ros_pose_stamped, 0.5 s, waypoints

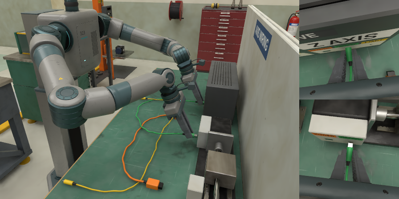R 690 -244 59, 43 8 -90, 0 -100 -10, 15. L 705 56 60, 45 3 -89, -1 -100 -3, 15. Base. Camera 754 -997 590, -26 85 -46, 96 29 0
right_pose: {position: {x: 0.6900, y: -0.2441, z: 0.0595}, orientation: {x: -0.974, y: 0.013, z: -0.220, w: 0.046}}
right_gripper: {position: 0.0152}
left_pose: {position: {x: 0.7053, y: 0.0560, z: 0.0601}, orientation: {x: -0.973, y: 0.007, z: -0.229, w: 0.016}}
left_gripper: {position: 0.0152}
base: {forward: 0.0000, left: 0.0000, turn_left: 0.000}

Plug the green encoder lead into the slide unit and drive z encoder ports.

right_pose: {position: {x: 0.6985, y: -0.2429, z: 0.0595}, orientation: {x: -0.975, y: 0.004, z: -0.221, w: 0.010}}
right_gripper: {position: 0.0003}
left_pose: {position: {x: 0.7052, y: 0.0563, z: 0.0596}, orientation: {x: -0.974, y: 0.004, z: -0.228, w: 0.012}}
left_gripper: {position: 0.0000}
base: {forward: 0.0007, left: 0.0000, turn_left: 0.001}
